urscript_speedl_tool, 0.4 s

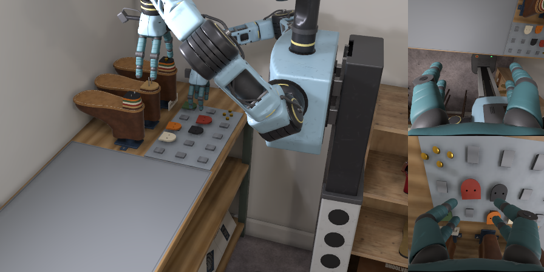R -1 993 1801, -1 100 0, -24 0 -97, 61, tips 19 -39 131, 19 38 131, -19 39 131, -19 -39 131. L -112 604 1293, 0 100 0, 26 0 97, 112, tips 19 66 131, 19 -66 131, -19 -66 131, -19 66 131. Base. Camera 1088, 1 54 84, 100 -2 0

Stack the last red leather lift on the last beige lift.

speedl(in_tool([0.016, -0.016, 0.061, 0.01, 0.02, -0.03]), a=5) # right
rq_move(114) # right
set_thumb([0.000, 0.000, 0.000]) # right
set_index([0.000, 0.000, 0.000]) # right
set_middle([0.000, 0.000, 0.000]) # right
set_ring([0.000, 0.000, 0.000]) # right
speedl(in_tool([0.000, 0.000, 0.000, 0.00, 0.00, 0.00]), a=5) # left
rq_move(0) # left
set_thumb([0.000, 0.000, 0.000]) # left
set_index([0.000, 0.000, 0.000]) # left
set_middle([0.000, 0.000, 0.000]) # left
set_ring([0.000, 0.000, 0.000]) # left
set_base([0.000, 0.000, 0.000])
